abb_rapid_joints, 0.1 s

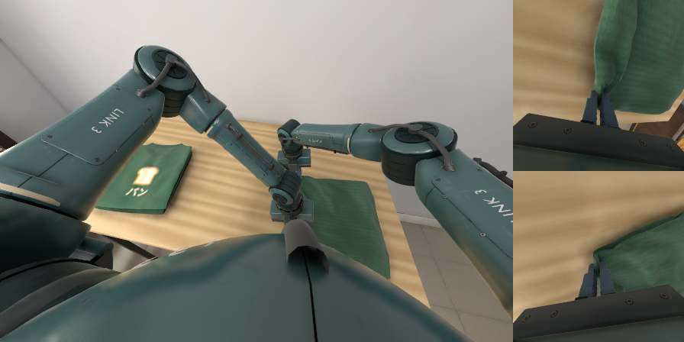R joints 83 -3 -119 49 -86 77 -126, 541 -52 54, 0 -28 -96, 1 -96 28, 7. L joints 97 3 -130 105 79 -35 107, 336 -60 60, 1 -28 -96, 1 -96 28, 7. Torso joints 454. Base. Head 12 50. Camera 105 16 577, 63 13 -77, 21 -98 0
T_ROB_R: MoveAbsJ [82.9,-3.4,-119.0,48.9,-86.1,76.9,-126.3], vmax, fine, tool0;
T_ROB_R: g_MoveTo 7.3;
T_ROB_L: MoveAbsJ [96.6,2.6,-129.6,105.1,79.1,-34.8,107.4], vmax, fine, tool0;
T_ROB_L: g_MoveTo 6.9;
Set_torso [453.8];
Set_base [0.0,0.0,0.0];
Set_head [12.0,50.0];

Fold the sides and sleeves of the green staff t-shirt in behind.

T_ROB_R: MoveAbsJ [81.0,-6.0,-119.1,44.9,-86.2,76.5,-127.1], vmax, fine, tool0;
T_ROB_R: g_MoveTo 6.5;
T_ROB_L: MoveAbsJ [93.3,5.8,-128.4,106.1,74.6,-37.6,107.6], vmax, fine, tool0;
T_ROB_L: g_MoveTo 6.1;
Set_torso [456.0];
Set_base [0.0,-0.1,0.0];
Set_head [11.9,49.8];
